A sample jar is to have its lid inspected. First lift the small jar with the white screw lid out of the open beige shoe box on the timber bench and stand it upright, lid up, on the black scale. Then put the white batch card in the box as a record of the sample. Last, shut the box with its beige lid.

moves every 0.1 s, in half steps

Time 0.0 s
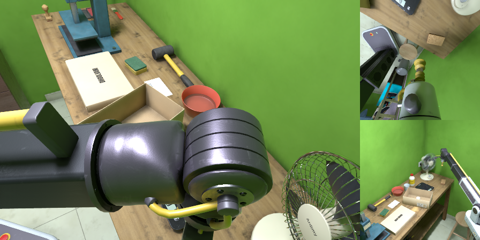C548 R514587275500600500597500476040e490546276

hold
R495504509
R489512525
R481526548
R470540573
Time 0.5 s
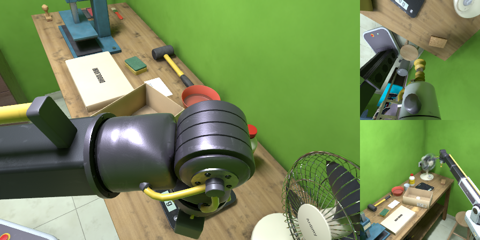C548 R512590281500600500597500476040e489548280

R462548590
R459552598
R459554600
R459554600
R459552600
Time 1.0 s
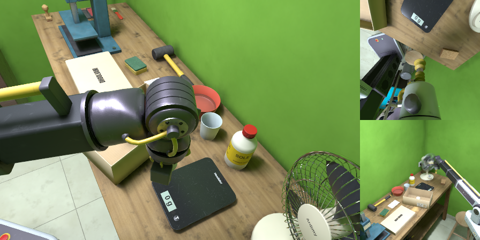C548 R502603305500600500597500476040e479560300

R459554600
R458554602
R458554602
R459554600
R459554600
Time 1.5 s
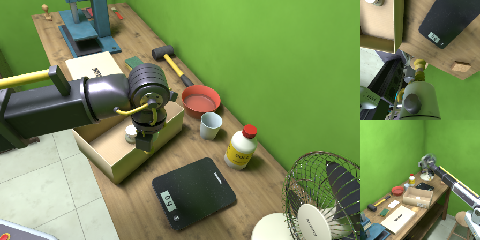C548 R493615327500600500597500476040e469571321

R458554602
R458554602
R459554600
R459554600
R459556598
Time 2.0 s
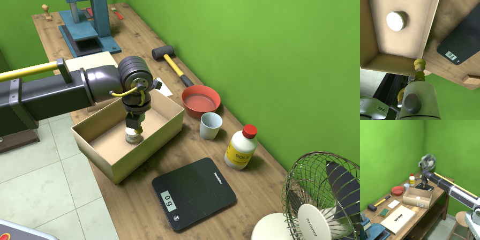C548 R482630354500600500597500476040e460583343

R459558596
R462562588
R467560579
R477552558
R486540535
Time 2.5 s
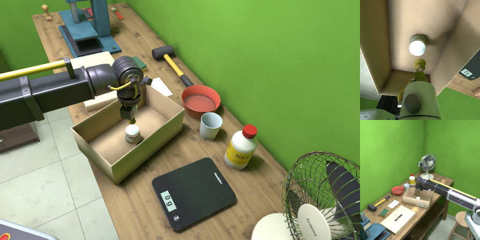C548 R475643372500600500597500476040e453595360

R492528517
R497514506
hold
hold
R500502498500500500460
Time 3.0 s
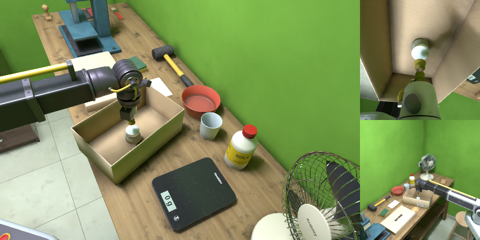C548 R474646374500600500597500476040e452598362

R500510500
R502520500
R502534500
R500544500
R500542500
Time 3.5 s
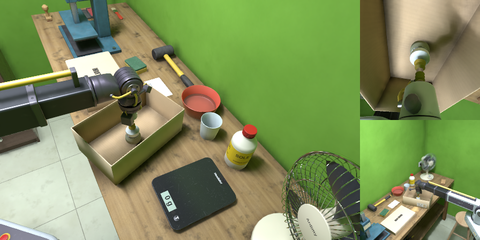C548 R474653374500600500597500476000e453603362

R500532500
R500520500
hold
hold
R500492500
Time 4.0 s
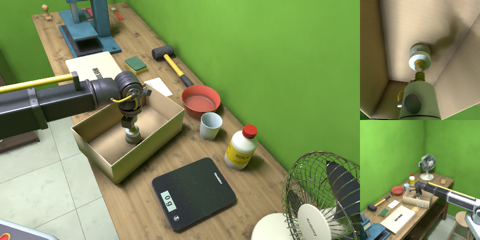C548 R474656374500600500597500476000e453607362

R500474500
R502446498
R505426494
R513406489
R522394482
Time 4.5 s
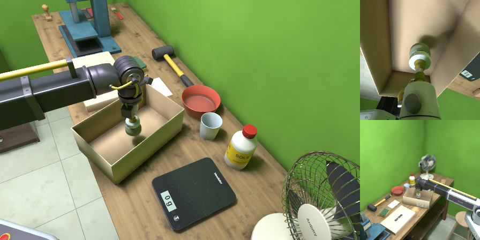C548 R476640373500600500597500476000e454595361

R538394470
R553404460
R572426446
R584448435
R593474428
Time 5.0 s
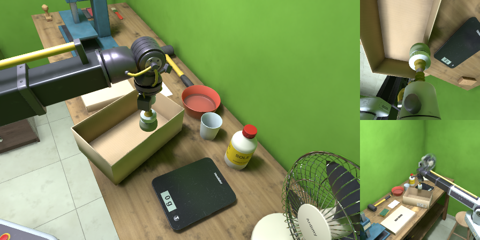C548 R491621361500600500597500476000e467577352

R595494426
R597508424
R597516424
R595522426
R593532428
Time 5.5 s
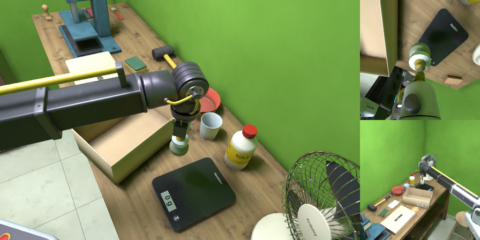C548 R512624344500600500597500476000e489578337

R586548433
R579562438
R562574453
R542578466
R522566482
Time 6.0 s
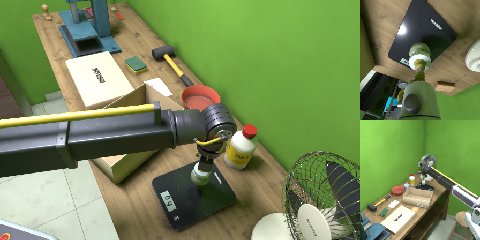C548 R529639330500600500597500476000e505592325

R509546493
R502526498
hold
R500502500
R500500500
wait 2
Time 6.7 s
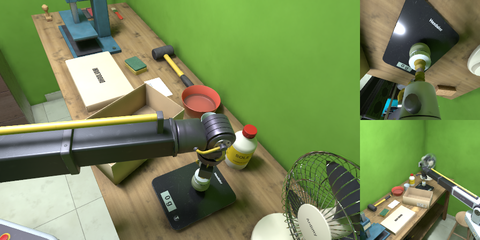C548 R531646329500600500597500476000e506598324

R500512500
R500524500
R500534500
R498534502
R498526502
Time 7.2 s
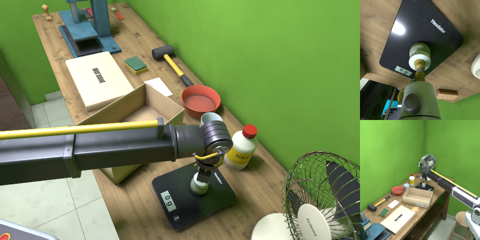C548 R530652330500600500597500476000e506602324

R500514500
hold
hold
R500502500500500500530
R500498500
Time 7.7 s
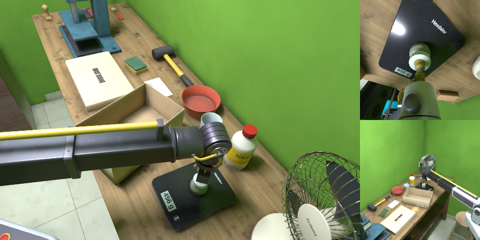C548 R530652330500600500597500476000e506604324

R500490500
R500476502
R497458506
R495442511
R489428529
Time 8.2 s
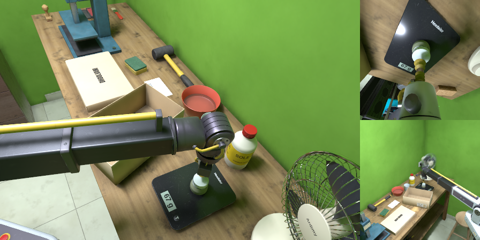C548 R530645331500600500597500476040e505597325

R482424550500502500500
R473434578500506500500
R467454597500508500500
R462474608500508500500
R462490610500508500500
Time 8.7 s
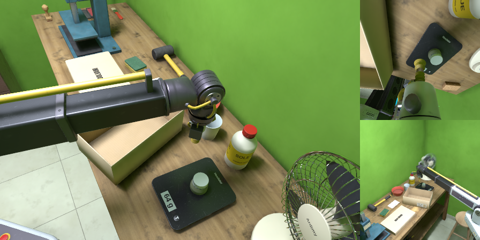C548 R523632352500600500596500472040e500585342

R461500612500508500500
R461506612500510500500
R461510612502510500500
R462510610502510500500
R462510610500508500500
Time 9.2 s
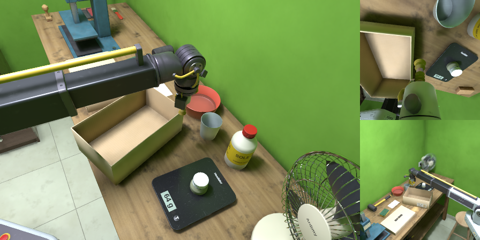C548 R514633379500600500593500464040e492586366

R461510612500508500500
R461512614500508500500
R461510612502508500500
R461510612500508502500
R462510610500510502500
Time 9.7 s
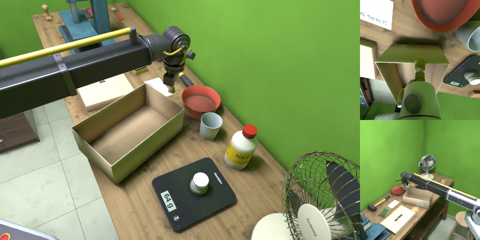C548 R504636407500600499591500458040e484589391

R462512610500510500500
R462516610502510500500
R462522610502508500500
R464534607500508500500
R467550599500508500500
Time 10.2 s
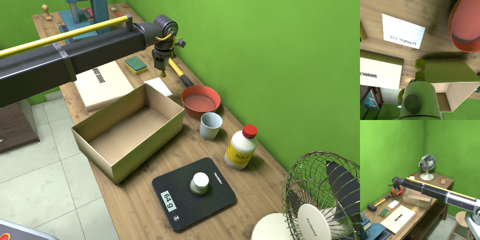C548 R495641433500600500587500451040e477593415

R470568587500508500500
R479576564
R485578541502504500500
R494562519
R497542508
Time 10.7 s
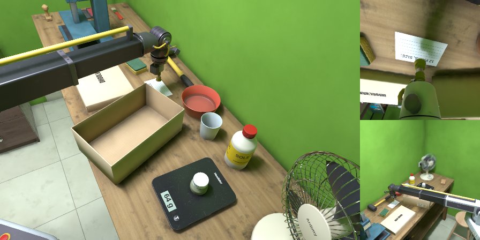C548 R492658446500600500585500447040e473608428

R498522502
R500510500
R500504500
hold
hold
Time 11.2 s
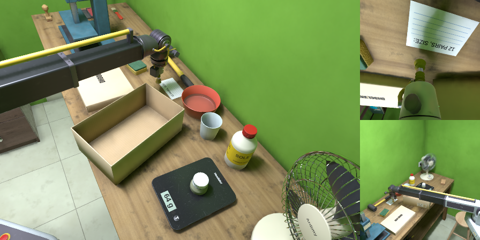C548 R491660446500600500585500447040e473611428

hold
hold
R516502502
R534506504
R556510506
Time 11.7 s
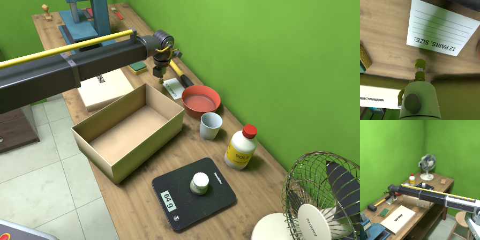C548 R495661446500600500585500447040e476611429

R566512507
R560508507
R542506505
R522502502
R510502501
